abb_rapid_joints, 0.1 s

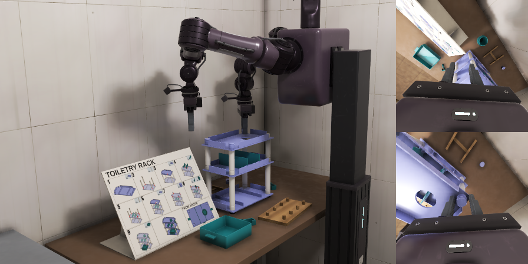R joints 103 23 -115 115 -67 2 -40, 382 -60 279, 0 0 -100, 64 -77 0, 34. L joints 122 59 -125 119 -76 10 3, 415 270 349, 0 -1 -100, 61 -79 0, 34. Torso joints 877. Base. Camera -673 1607 685, 61 -77 -20, -79 -62 -3
T_ROB_R: MoveAbsJ [102.9,22.9,-114.5,115.0,-67.3,2.3,-39.9], vmax, fine, tool0;
T_ROB_R: g_MoveTo 33.8;
T_ROB_L: MoveAbsJ [121.7,59.4,-124.8,118.9,-76.2,10.4,3.5], vmax, fine, tool0;
T_ROB_L: g_MoveTo 33.6;
Set_torso [876.8];
Set_base [0.0,0.0,0.0];

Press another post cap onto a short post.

T_ROB_R: MoveAbsJ [102.9,22.8,-114.5,115.0,-67.4,2.4,-39.8], vmax, fine, tool0;
Set_base [0.1,0.0,0.0];
